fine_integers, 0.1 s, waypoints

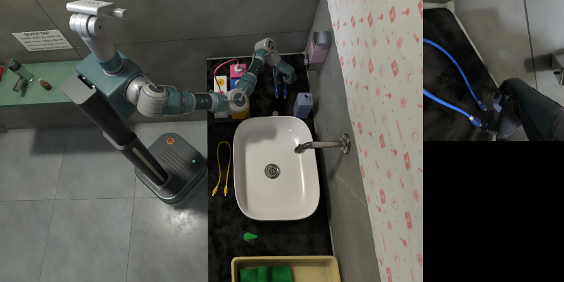R 619 -379 59, -40 -31 -86, 62 -79 0, 15, tips 17 26 106, 17 68 107, 6 43 74, -10 40 66, -22 39 60. Base. Camera -133 -755 1348, 22 32 -92, 67 -73 -10
61868,-37898,5854,27204,9409,-7348,1455,1748,2596,10603,1734,6781,10729,591,4320,7435,-1020,4015,6613,-2165,3928,5988,0,0,0

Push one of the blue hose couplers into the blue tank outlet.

61665,-37998,4758,27305,9153,-7476,1451,1741,2593,10596,1735,6756,10727,568,4342,7384,-1022,4017,6624,-2121,3967,5884,-39,-48,-7
